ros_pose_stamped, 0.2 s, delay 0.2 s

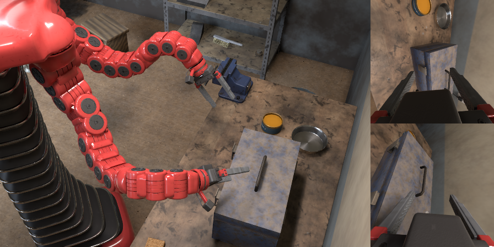R 563 -587 292, 90 14 -41, 43 -38 82, 80. L 658 -261 294, 43 -53 -73, 60 -44 67, 80. Camera 147 -1261 1361, 23 64 -73, 94 -35 0
right_pose: {position: {x: 0.5632, y: -0.5870, z: 0.2918}, orientation: {x: 0.676, y: 0.496, z: 0.483, w: 0.252}}
right_gripper: {position: 0.0798}
left_pose: {position: {x: 0.6585, y: -0.2611, z: 0.2937}, orientation: {x: 0.844, y: 0.394, z: 0.090, w: 0.354}}
left_gripper: {position: 0.0797}

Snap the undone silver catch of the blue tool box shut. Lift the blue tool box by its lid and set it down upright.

right_pose: {position: {x: 0.5643, y: -0.5871, z: 0.2933}, orientation: {x: 0.675, y: 0.497, z: 0.484, w: 0.250}}
left_pose: {position: {x: 0.6585, y: -0.2612, z: 0.2938}, orientation: {x: 0.844, y: 0.394, z: 0.090, w: 0.354}}
left_gripper: {position: 0.0800}
